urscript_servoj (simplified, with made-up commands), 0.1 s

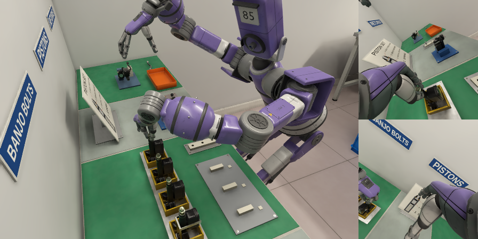R joints 156 27 -71 73 -101 103 -136, 586 -121 1182, 0 0 -100, 100 0 0, 96, tips 15 -12 123, 21 106 124, 4 106 125, -13 107 122. L joints 129 28 -77 64 112 -78 -44, 625 69 937, -1 0 -100, -17 99 0, 5, tips 15 -36 124, 24 -55 126, 6 -56 125, -10 -42 56. Torso joints 273. Base. Camera 733 726 1491, -26 -76 -59, -94 35 -4
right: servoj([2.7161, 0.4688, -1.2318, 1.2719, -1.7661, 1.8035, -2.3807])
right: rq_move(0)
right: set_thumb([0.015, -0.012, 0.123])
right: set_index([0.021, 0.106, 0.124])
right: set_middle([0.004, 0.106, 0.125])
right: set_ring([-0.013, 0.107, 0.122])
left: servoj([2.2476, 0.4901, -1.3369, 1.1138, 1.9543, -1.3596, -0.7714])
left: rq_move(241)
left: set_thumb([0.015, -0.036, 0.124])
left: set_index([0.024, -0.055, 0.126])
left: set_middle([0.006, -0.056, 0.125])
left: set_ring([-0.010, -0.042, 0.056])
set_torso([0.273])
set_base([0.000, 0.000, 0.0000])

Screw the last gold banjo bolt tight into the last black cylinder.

left: servoj([2.2480, 0.4977, -1.3395, 1.1302, 1.9459, -1.3459, -0.7438])
left: rq_move(247)
left: set_ring([-0.010, -0.042, 0.057])
